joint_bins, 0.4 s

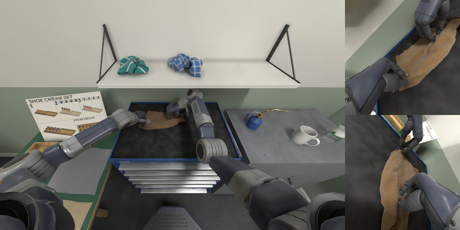R joints -14 60 13 36 26 -80 -83, 644 4 977, 14 2 -99, 9 100 3, 7, tips 15 34 125, 21 57 126, 4 55 125, -13 58 122, -28 59 109. L joints 51 65 -92 95 37 -57 45, 571 183 992, 9 -1 -100, -99 14 -9, 0, tips 17 -44 125, 22 -58 126, 4 -50 127, -12 -47 122, -28 -49 109. Torso joints 686. Base. Head 0 46. Camera 115 2 1549, 70 0 -72, 0 -100 0

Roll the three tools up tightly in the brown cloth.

126 129 128 127 128 130 129 0 128 131 129 128 124 128 128 124 128 128 122 128 128 123 128 128 128 128 128 128 128 128 0 128 128 128 128 128 128 128 128 128 128 128 128 128 128 128 128 128 128 128 128 128
